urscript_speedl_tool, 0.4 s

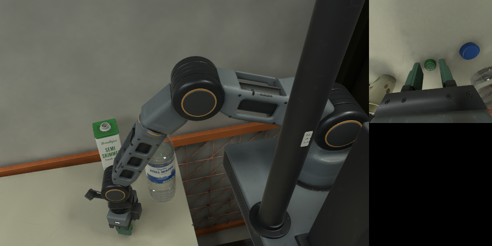R -173 825 480, 1 100 0, 17 0 99, 38. Camera 850, -1 67 74, 100 1 0

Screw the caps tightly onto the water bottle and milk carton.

speedl(in_tool([0.001, 0.000, 0.025, 0.00, 0.00, 0.00]), a=5)
rq_move(153)
